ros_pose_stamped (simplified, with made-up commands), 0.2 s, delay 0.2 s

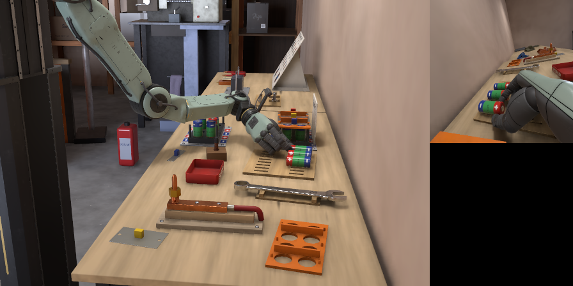R 582 377 30, 80 4 -59, 16 -97 16, 19, tips 19 28 148, 20 80 150, 8 53 90, -13 48 80. Base. Camera 916 -1054 513, -36 88 -31, 92 38 0
pose: {position: {x: 0.5818, y: 0.3774, z: 0.0299}, orientation: {x: 0.886, y: 0.109, z: 0.449, w: 0.034}}
gripper: {position: 0.0190}
thumb: {thumb_x: 0.0192, thumb_y: 0.0281, thumb_z: 0.1485}
index: {index_x: 0.0202, index_y: 0.0796, index_z: 0.1502}
middle: {middle_x: 0.0083, middle_y: 0.0527, middle_z: 0.0896}
ring: {ring_x: -0.0134, ring_y: 0.0483, ring_z: 0.0797}
base: {forward: 0.0000, left: 0.0000, turn_left: 0.000}

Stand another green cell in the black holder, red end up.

pose: {position: {x: 0.5747, y: 0.3781, z: 0.0438}, orientation: {x: 0.887, y: 0.124, z: 0.443, w: 0.038}}
gripper: {position: 0.0000}
thumb: {thumb_x: 0.0219, thumb_y: 0.0567, thumb_z: 0.1407}
index: {index_x: 0.0245, index_y: 0.0533, index_z: 0.1409}
middle: {middle_x: 0.0083, middle_y: 0.0527, middle_z: 0.0856}
ring: {ring_x: -0.0134, ring_y: 0.0484, ring_z: 0.0750}
